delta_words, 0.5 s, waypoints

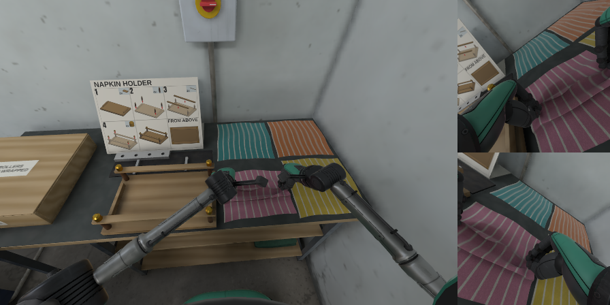R 198 562 368, -13 99 -2, -7 1 100, 0, tips 18 40 123, 25 50 126, 5 47 124, -10 43 56, -22 42 51. L 11 561 349, 11 99 2, 7 2 -100, 0, tips 15 -40 123, 23 -46 124, 6 -51 125, -10 -43 56, -22 -42 51. Base. Head -4 44. Camera 593, 0 73 69, 100 0 0

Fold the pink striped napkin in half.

R right 1 up 21 near 1 open 1t501525488i494485493m500491495r500500500l500500500 L up 21 tipaway 0t502491497i498506498m500505498r500500500l500500500 B500500500
